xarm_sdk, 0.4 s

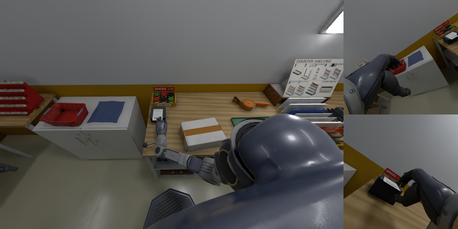R 572 -197 83, 73 -34 -59, 53 -27 81, 29, tips 15 25 125, 23 69 125, 6 69 125, -10 40 66, -22 39 60. L 380 379 398, 35 -13 -93, -87 32 -37, 78, tips 15 0 124, 21 -93 125, 4 -93 125, -13 -94 122, -27 -92 108. Base. Head -29 51. Camera 98 -36 782, 55 -31 -77, -49 -87 0
right.set_servo_cartesian([572.0, -197.2, 83.4, 126.3, -0.7, 64.2])
right.set_gripper_position(256)
right.move_thumb(15.1, 25.0, 124.5)
right.move_index(23.4, 69.0, 125.1)
right.move_middle(6.1, 68.8, 125.3)
right.move_ring(-9.8, 40.1, 65.7)
right.move_little(-21.6, 38.7, 59.9)
left.set_servo_cartesian([379.8, 379.3, 397.5, -158.2, 0.0, -109.9])
left.set_gripper_position(694)
left.move_thumb(15.3, -0.1, 124.2)
left.move_index(21.3, -93.5, 124.9)
left.move_middle(3.8, -93.4, 125.3)
left.move_ring(-12.6, -93.7, 121.6)
left.move_little(-27.0, -91.6, 108.2)
base.move(0.0, 0.0, 0.0)
head.move(-29.1, 50.6)

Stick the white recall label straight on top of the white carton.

right.set_servo_cartesian([572.4, -177.4, 79.0, 122.8, -0.3, 62.2])
right.set_gripper_position(261)
right.move_thumb(14.9, 24.1, 124.3)
right.move_index(23.9, 69.2, 125.2)
right.move_middle(6.1, 69.0, 125.3)
right.move_ring(-9.9, 40.2, 65.8)
right.move_little(-20.5, 38.7, 59.6)
left.set_servo_cartesian([379.9, 380.0, 397.3, -158.2, 0.0, -109.9])
left.set_gripper_position(691)
left.move_thumb(15.3, 0.0, 124.2)
left.move_index(21.3, -93.6, 124.8)
left.move_middle(3.9, -93.3, 124.8)
left.move_ring(-12.6, -93.9, 121.6)
left.move_little(-27.8, -95.1, 106.6)
base.move(0.0, 0.1, 0.0)
